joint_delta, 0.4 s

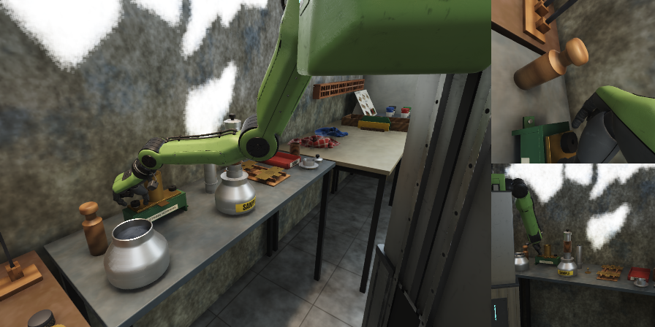R joints 15 16 69 -42 -17, 577 -358 100, 8 -45 -89, 99 17 1, 32, tips 15 14 124, 15 78 125, 7 44 73, -10 40 64. Torso joints 917. Base. Camera 170 320 480, 8 -94 -34, -100 -7 -2

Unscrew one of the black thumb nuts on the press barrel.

R539510463438695502t500498500i500501500m499499502r500500502 B500500500
